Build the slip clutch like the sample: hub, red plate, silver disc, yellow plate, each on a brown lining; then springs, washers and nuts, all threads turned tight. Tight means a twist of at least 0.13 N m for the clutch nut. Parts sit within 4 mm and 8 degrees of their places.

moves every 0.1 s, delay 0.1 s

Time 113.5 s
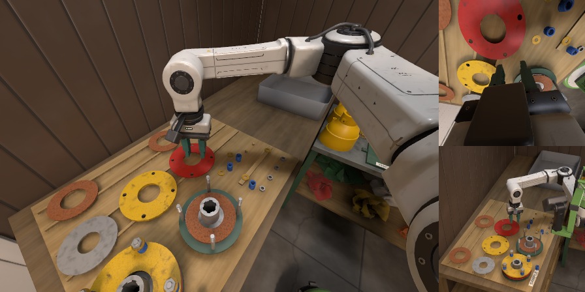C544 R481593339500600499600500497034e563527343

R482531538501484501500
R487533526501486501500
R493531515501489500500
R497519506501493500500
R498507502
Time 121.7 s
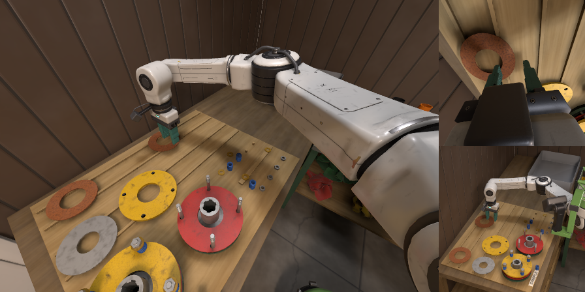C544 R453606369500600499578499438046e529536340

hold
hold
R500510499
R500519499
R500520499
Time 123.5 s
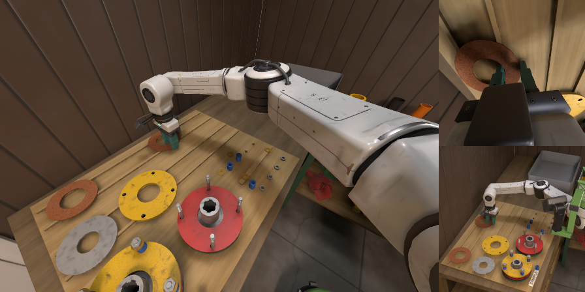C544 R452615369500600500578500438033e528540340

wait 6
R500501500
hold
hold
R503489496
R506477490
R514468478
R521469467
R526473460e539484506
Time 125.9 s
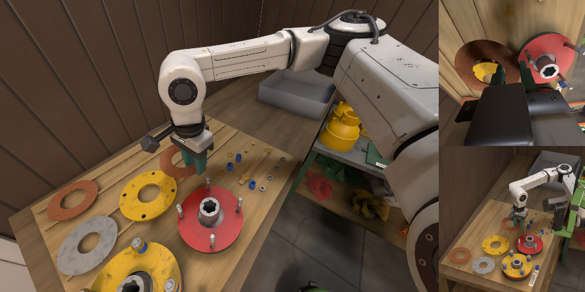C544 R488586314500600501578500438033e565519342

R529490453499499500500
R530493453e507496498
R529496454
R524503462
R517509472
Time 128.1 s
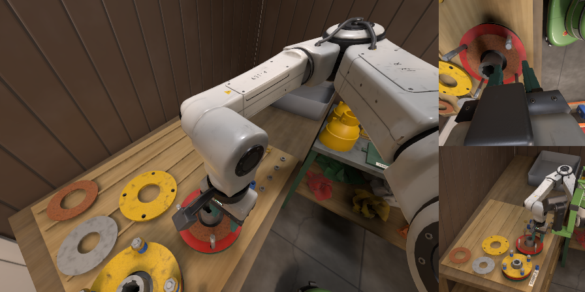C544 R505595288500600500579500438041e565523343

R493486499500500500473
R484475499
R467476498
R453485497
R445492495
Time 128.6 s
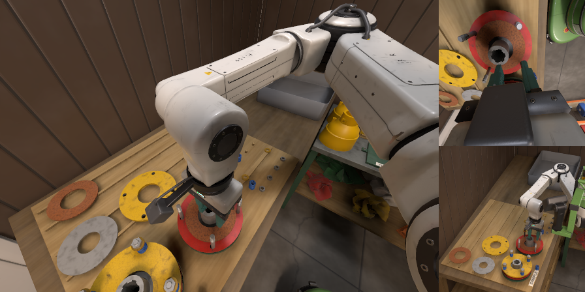C544 R492586287500600500579500438030e552518343

R445497495
R444501496
R444503496
R444505496
R445507496
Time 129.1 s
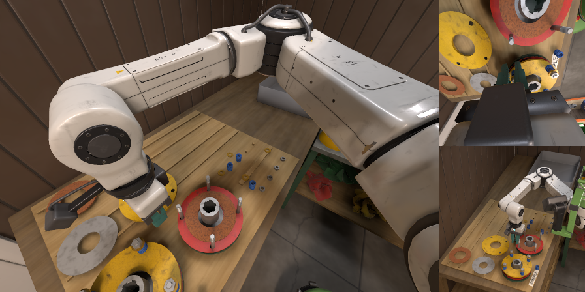C544 R460587284501600500579499438014e524519338

R445510496
R445512496500501501500
R446515496
R448518497
R450524497
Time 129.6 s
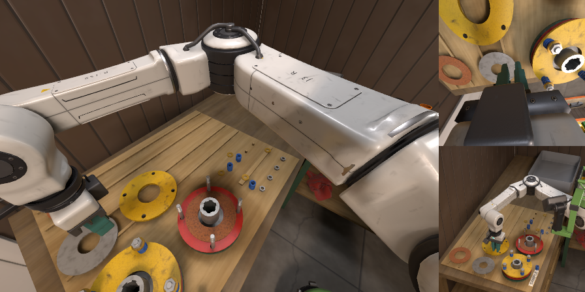C544 R434593282501600499578499438014e502525328

R454529497
R467533498
R481531500
R492519501
R498507500
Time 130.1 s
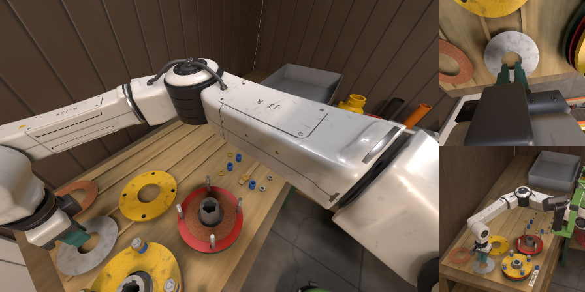C544 R419608281501600500578499438014e490534319

hold
hold
R500508500
R500517499
R501519499
R501513500500500500516
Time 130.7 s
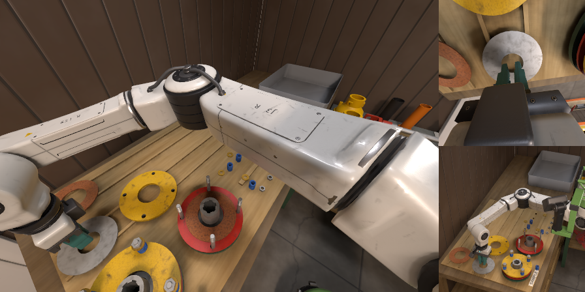C544 R419612281500600500578500438014e490538319

R500507500
hold
hold
hold
hold
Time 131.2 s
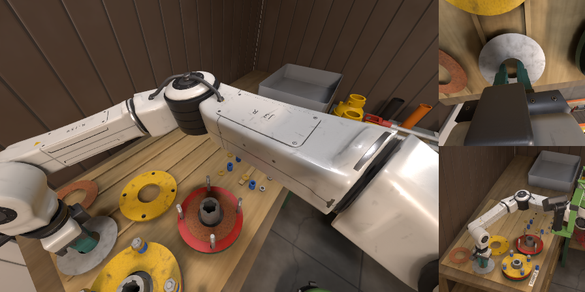C544 R419615281500600500578500438023e490539319

hold
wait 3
R501486500
R504471501
R511457502
R521454505
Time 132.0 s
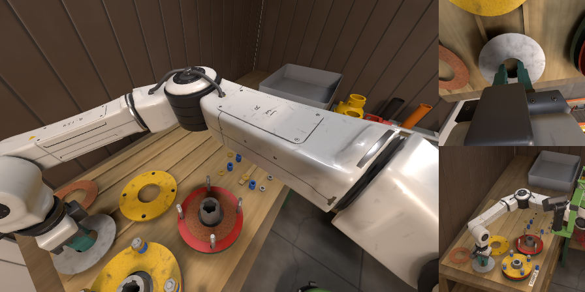C544 R421605281500600500578500438024e492533321

R531456507
R540463509e533480523
R547471509
R550477510
R552482511
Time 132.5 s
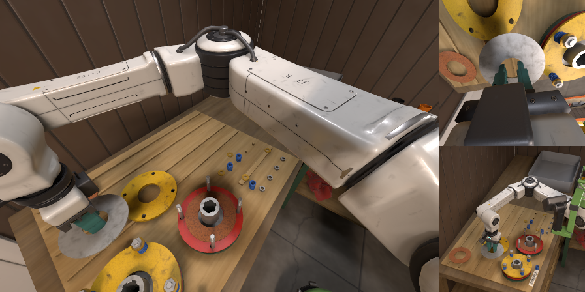C544 R442588285499600500578500438024e510522332

R554486511
R555490511
R555493512
R555496512
R555498512
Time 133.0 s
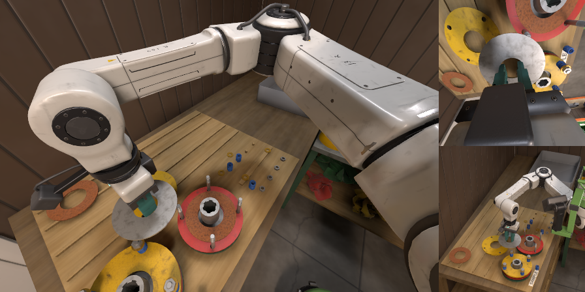C544 R467583291499600500578500438024e536518341

R555500511
R554502511
R547504510
R536505507
R520503504
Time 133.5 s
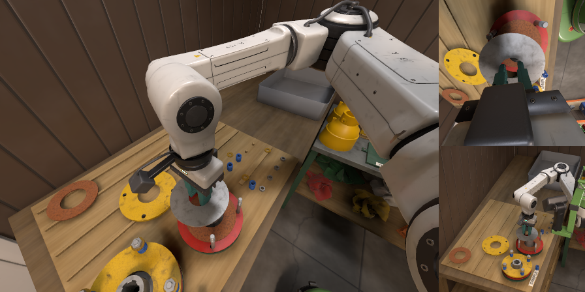C544 R494585297500600500578500438024e564518342

hold
R501499500
hold
R500500499
R496507496
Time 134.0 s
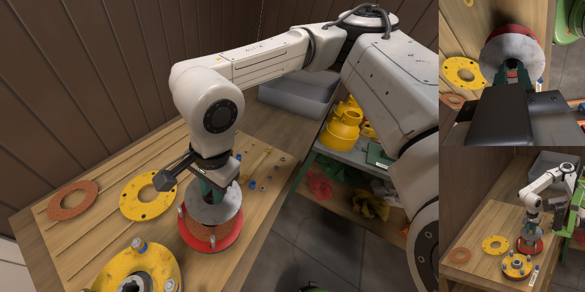C544 R497586297500600500578500438024e566519342

R492514493
R494518494
R498517498
R500512500
R500507500
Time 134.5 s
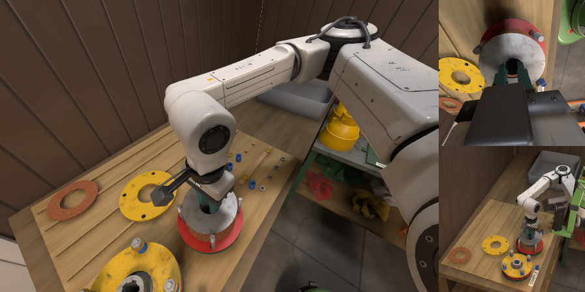C544 R495594295500600500578500438024e561524343

hold
hold
hold
R500499500501500500490
R500499500501500500490
R500498500500500500490
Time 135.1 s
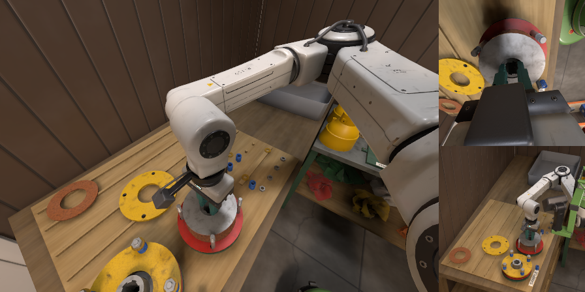C544 R495595295500600501578500438024e561524343

hold
hold
hold
hold
R500500499
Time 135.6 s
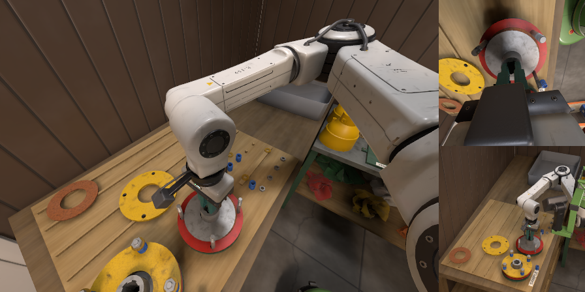C544 R495595295500600500578500437014e561524343

hold
R500500500500500500503
hold
hold
hold
hold
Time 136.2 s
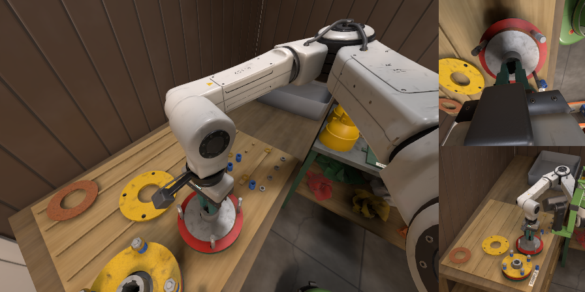C544 R495595295500600500578500437017e561524343

hold
R495486500500500500529
R487474501
R472476502
R457486503
R448494504
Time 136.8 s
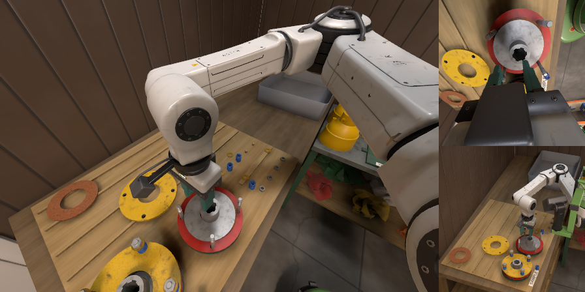C544 R481586296500600500578500437046e551519343

R446500505
R447504504
R447507504
R447508505
R447510505
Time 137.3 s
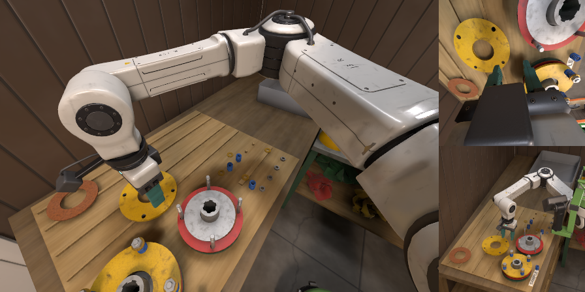C544 R453589299501600500578499437046e527522339

R448511504
R448512504
R448513505
R448515506
R449516505
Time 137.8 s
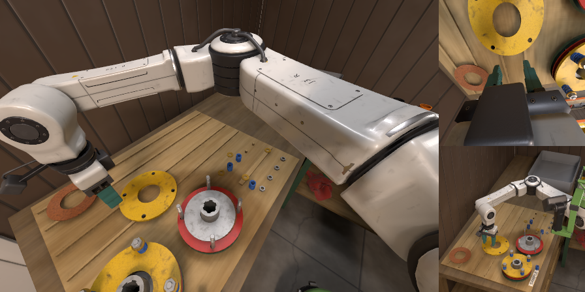C544 R425595301501600500578499437046e504527330

R449517505
R450519505
R452521505
R461522504
R472520503
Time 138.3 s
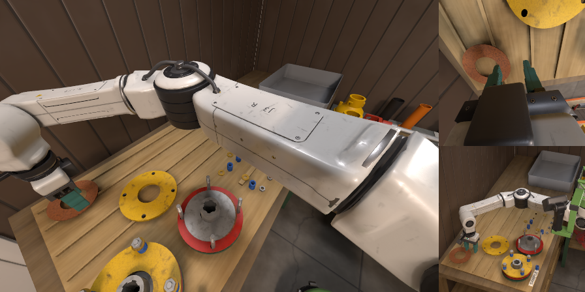C544 R403604302501600500578499437046e484535313

R485513503
hold
hold
R500500500
R500502500
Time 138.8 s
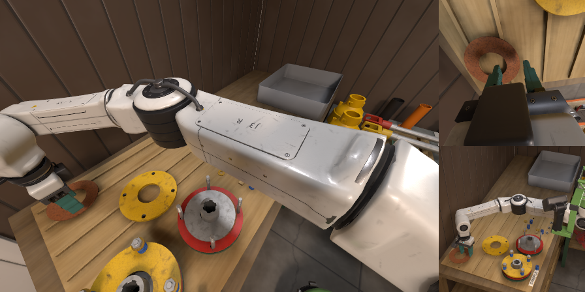C544 R399608303500600500578500438046e481538309

R500510499
R501518499
R501519499
R501514500
R500507500
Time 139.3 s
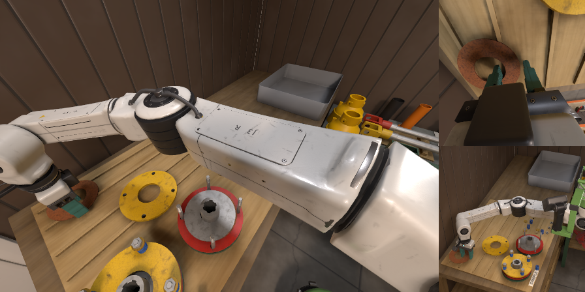C544 R400615303500600500578500438046e481541308

R500503500
hold
R500500500500500500460
R500499500500500500460
R500499500500500500460
hold
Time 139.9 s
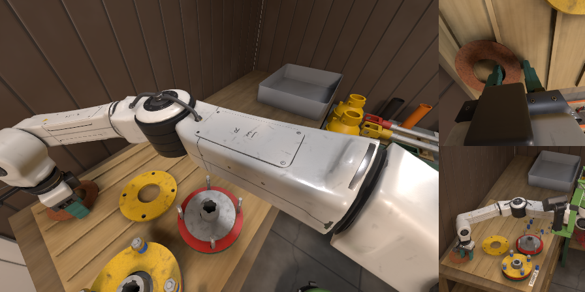C544 R399616303500600500578500438043e480542308

R500499500500500500462
hold
hold
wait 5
R504487499
R511476498
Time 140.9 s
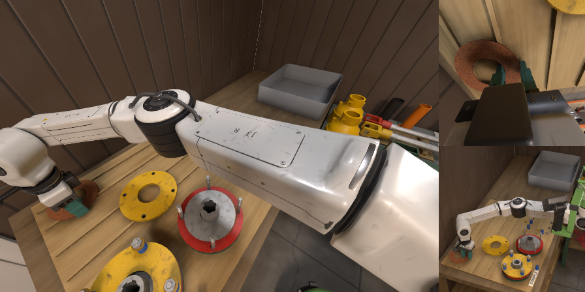C544 R400614302500600500578500438033e481541308

R525470497
R539472495
R547475493
R550478492
R551480492e540487529
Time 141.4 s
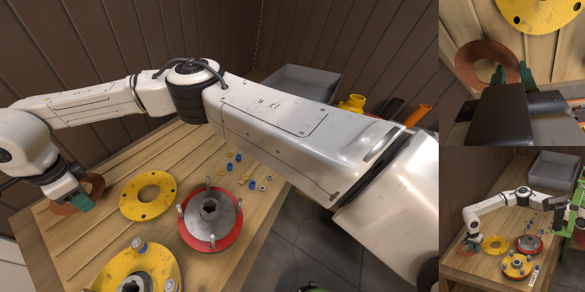C544 R416602300499600501578501438033e497531325

R552481493e539489525
R552483492e539488522
R552484492e538488519
R552483492e537488516
R552486492
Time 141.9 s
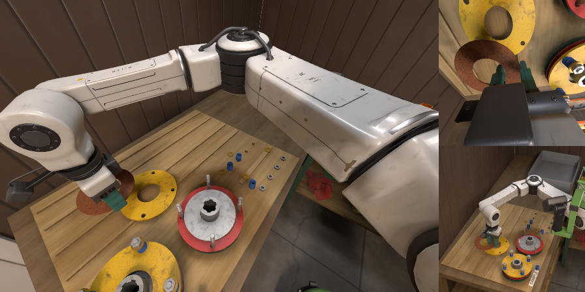C544 R446591296500600500578501437033e518524336

R553486492
R553487492
R553488492500499500500
R553489492
R553490491
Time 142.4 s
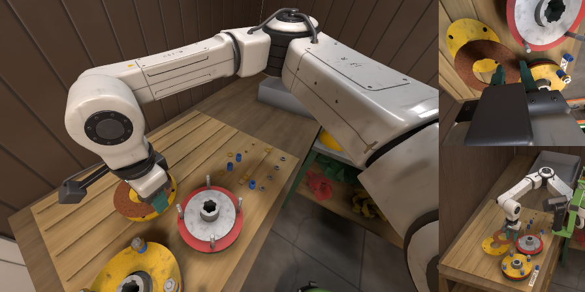C544 R471585292499600501579501438033e540518342

R554491491
R554494492
R552498492
R543505493
R531509495
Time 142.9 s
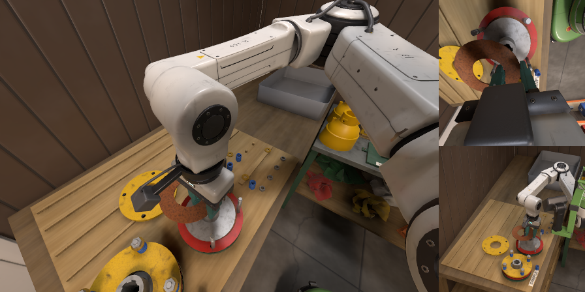C544 R499583288499600501579501438033e563516342

R516508498
R506503499
hold
hold
R499510500
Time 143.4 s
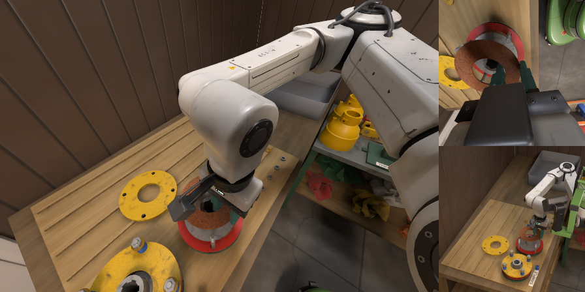C544 R505586287500600500579500438033e566517342

R499520501
R499521500
R500515500500500500510
R500508500500500500508
hold
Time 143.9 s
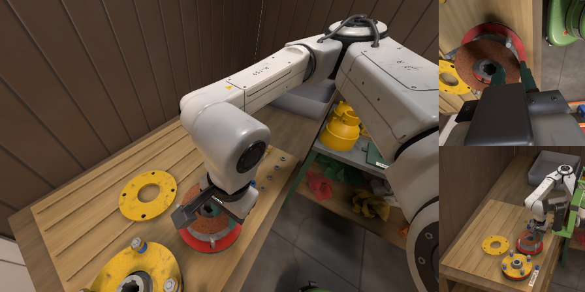C544 R505594288500600500578500438033e565523343

hold
hold
hold
hold
hold
R494486503500495500493
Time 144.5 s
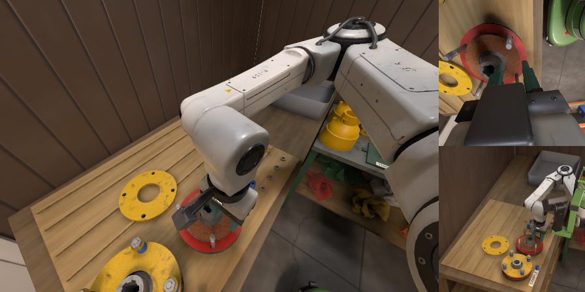C544 R505594288500600500579500439037e565523343

R485474507500488500500
R470477514500481500500
R457488520500476500500
R449497524500474500500
R448503524500473500500
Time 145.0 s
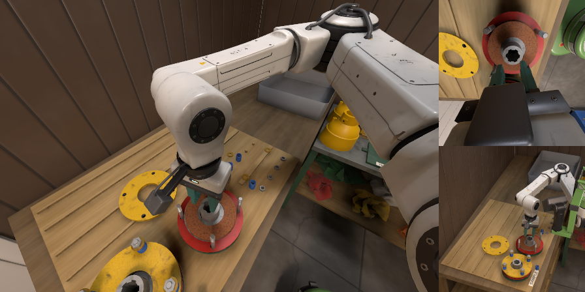C544 R487586296500600500595500469034e555519343

R449508524500473500500
R449511524500473500500
R450514524501473500500
R451518524501473501500
R453524523500473501500
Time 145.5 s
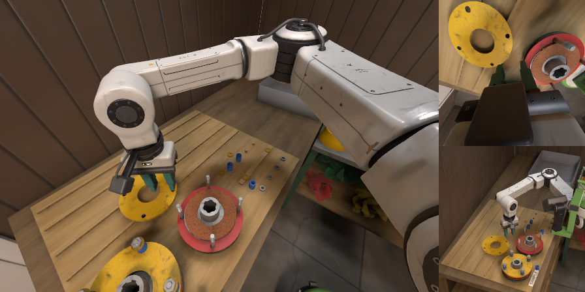C544 R458593309500600500598500522034e535525342

R457529521500473501500
R468532515501476501500
R480530509501481501500
R491520505501489500500
hold
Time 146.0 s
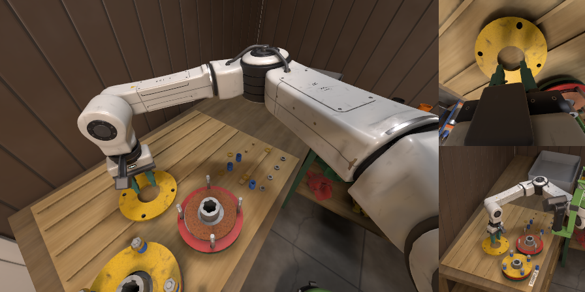C544 R446606315501600500585500552034e524534339

hold
hold
R501511500
R501522499
R501524499
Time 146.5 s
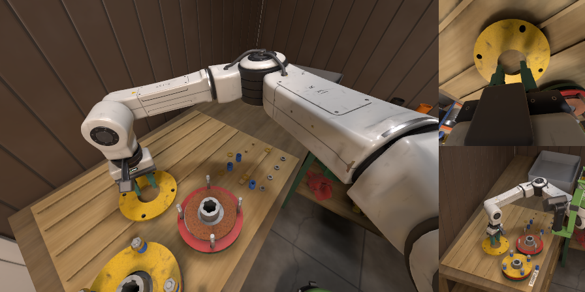C544 R446611315500600500585500552034e524537339

R500517499500500501519
R500509500
hold
hold
hold
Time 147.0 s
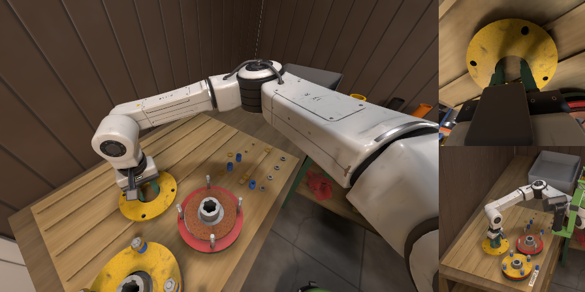C544 R446616315500600500585500552042e524539338

hold
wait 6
R501487500
R502473499e504489502
R506455498
R512449497
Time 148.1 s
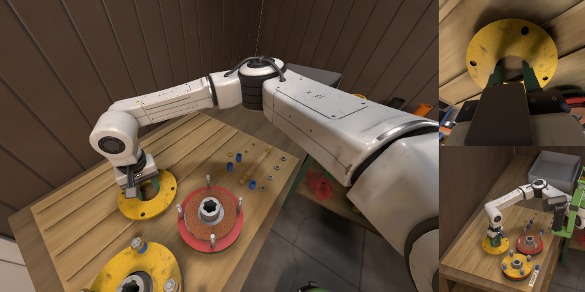C544 R448607314500600500585500552042e526535339

R522449495
R530454493
R538462491
R544469490
R549477489
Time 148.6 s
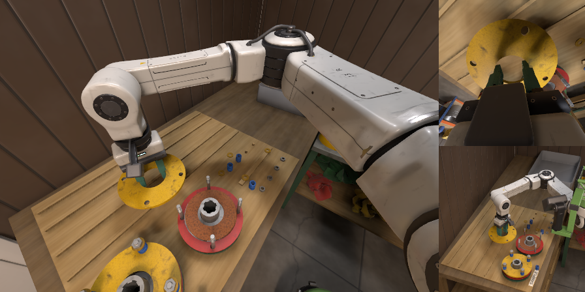C544 R462588311499600500585500552042e541523342

R551483488
R552491488
R551497488
R543503490500499499500
R532507492
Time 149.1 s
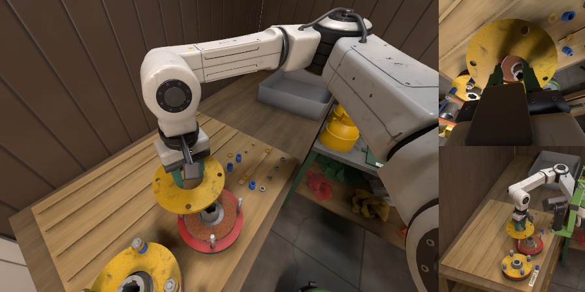C544 R490584305500600501585500553042e563520343

R517505496
R506500498499500500500
hold
hold
R500496500
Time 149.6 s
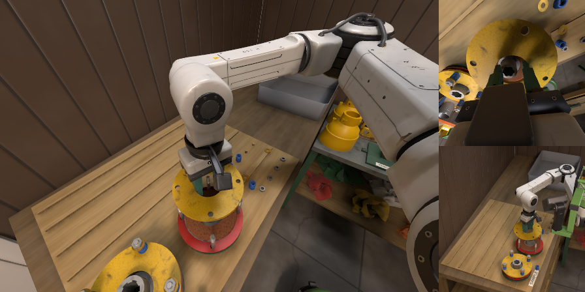C544 R494587304500600500585500553042e567522342

hold
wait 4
R502497490
R503499480
R503502477
R502506482
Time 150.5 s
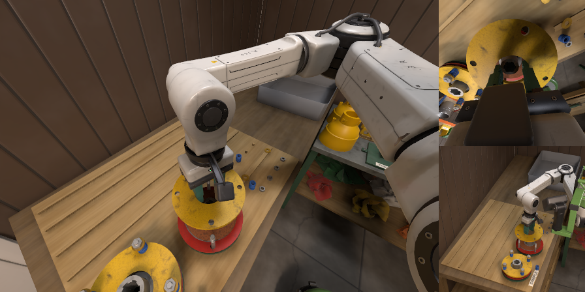C544 R495588298500600500585500553042e564522343

R501505490
R501503496
R501501499
R500502500
R500505500
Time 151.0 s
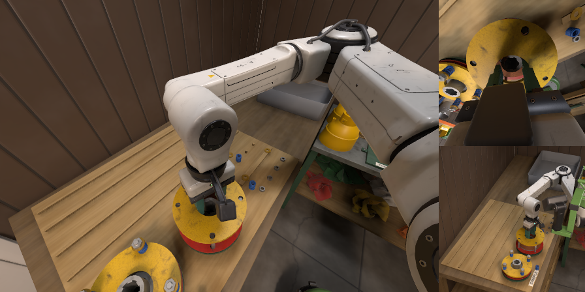C544 R495592295500600500585500553042e562524343

R500508500
R500505500
hold
hold
R501496499
hold
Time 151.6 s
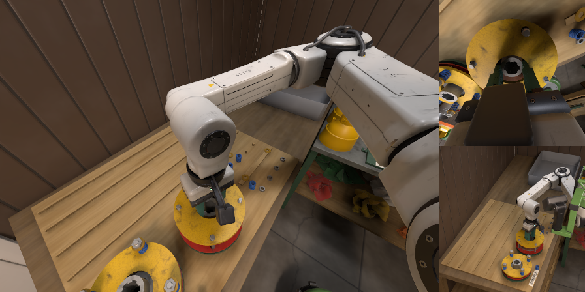C544 R495595295500600500585500553042e562526343

R500496500500500500490
R500496500500500500490
R500496500500500500490
hold
hold
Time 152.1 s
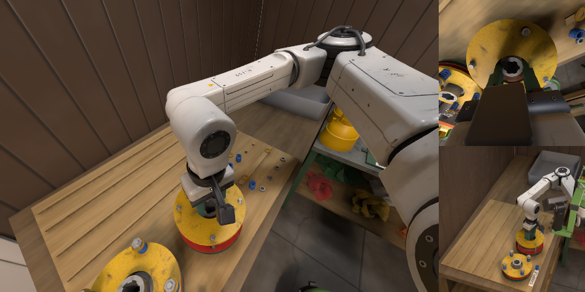C544 R495595295500600500585500553041e562526343

hold
R500500500500500500504
hold
hold
hold
hold
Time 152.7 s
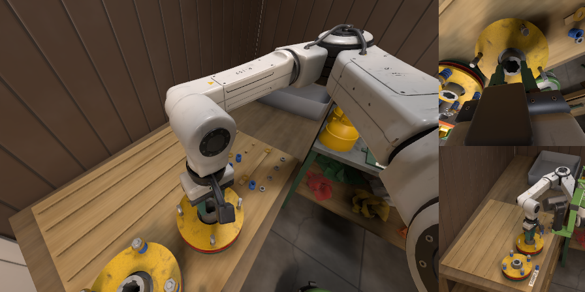C544 R495594295500600500585500553036e562526343

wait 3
R502486505500502500496
R505474512500504500500
R510476528500507500500
R514488543500510500500e540497491
R517498551500511500500e544506490
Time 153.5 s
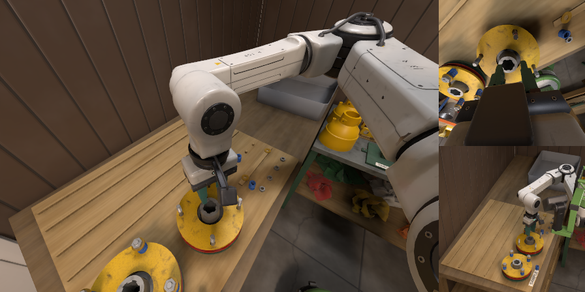C544 R498586304500600500589500547033e574521341

R517506551500511500500e539508490
R517513550501511500500
R516519548501511500500
R515525545500511500500
R513530541500511500500
